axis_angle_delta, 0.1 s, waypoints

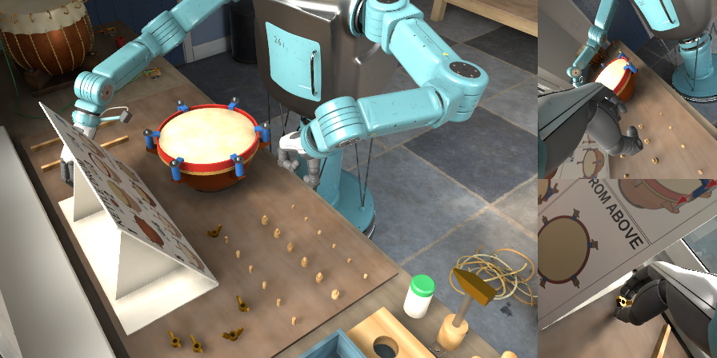R 753 -129 24, 1 0 -100, 97 24 1, 26, tips 15 26 124, 23 68 125, 6 67 125. L 507 337 162, 0 -1 -100, 9 100 -1, 19, tips 17 -23 107, 17 -70 108, 6 -44 74. Base. Camera 1046 800 790, -52 -53 -67, -71 71 -1

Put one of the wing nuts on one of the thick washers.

right position: 0.0 0.0 -0.2; gripper: 1.8; thumb: 0.1 0.5 0.0; index: 0.0 -0.4 0.0; middle: 0.0 -0.4 0.0
left position: 0.0 0.0 0.0; rotation: 0.79 0.21 -0.57 0.3; gripper: 1.9; thumb: 0.0 0.1 0.0; index: 0.0 0.0 0.0; middle: 0.0 0.0 -0.2
base: 0.1 0.0 0.0
